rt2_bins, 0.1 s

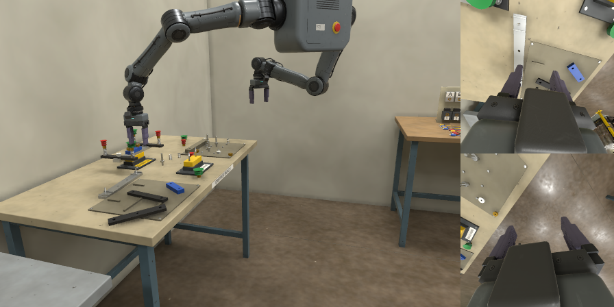R 457 -77 279, 0 0 -100, 0 -100 0, 94. L 335 692 186, 1 0 -100, -76 -65 0, 59. Base. Camera -1113 1159 544, 80 -53 -28, -55 -83 -3

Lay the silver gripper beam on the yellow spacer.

0 128 128 128 128 128 128 0 130 143 134 128 128 128 96 128 128 128
